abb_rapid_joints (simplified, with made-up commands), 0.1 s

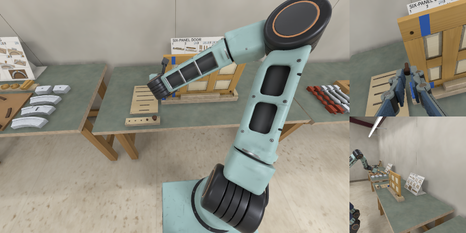R joints 34 47 73 129 49 -65 119, 605 147 284, 87 -3 -49, -3 -100 0, 12. Torso joints 360. Base. Camera -6 130 729, 61 -5 -79, -8 -100 0
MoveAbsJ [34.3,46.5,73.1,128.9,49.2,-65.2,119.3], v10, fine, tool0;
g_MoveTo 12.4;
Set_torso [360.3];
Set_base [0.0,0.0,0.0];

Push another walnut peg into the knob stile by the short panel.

MoveAbsJ [38.4,46.3,72.1,130.6,38.7,-65.5,123.0], v300, fine, tool0;
g_MoveTo 0.0;
Set_base [0.1,0.1,0.0];
